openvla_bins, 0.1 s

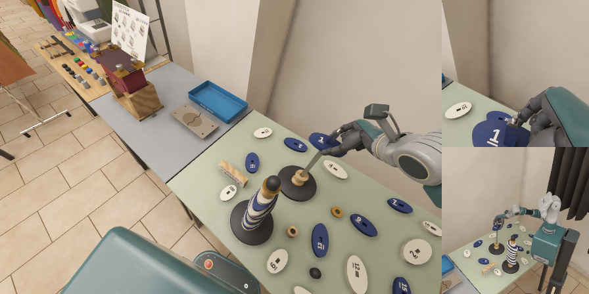R 302 -12 494, -39 29 88, 56 -68 47, 34, tips 15 11 124, 15 75 125, 7 45 63, -10 43 56, -22 41 51. Base. Head 25 55. Camera 665, 0 -58 -82

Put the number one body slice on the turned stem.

128 137 142 128 128 128 49 128 128 128 128 128 128 128 128 128 128 128 128 128 128 128 128 128 128 128 128
